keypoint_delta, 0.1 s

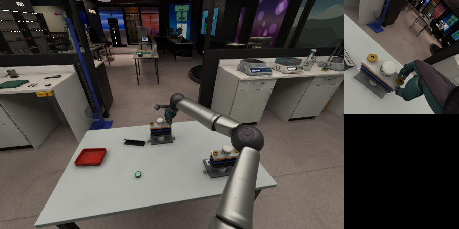R -18 521 715, 0 100 -1, -28 1 96, 26, tips 16 27 124, 24 68 125, 6 68 125, -10 40 61, -21 40 54. Base. Camera 672, 0 54 84, 100 0 0

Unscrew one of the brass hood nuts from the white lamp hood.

R498500500475501498527500507t500500500i500499500m500499500r500500503l500500503 B500500500
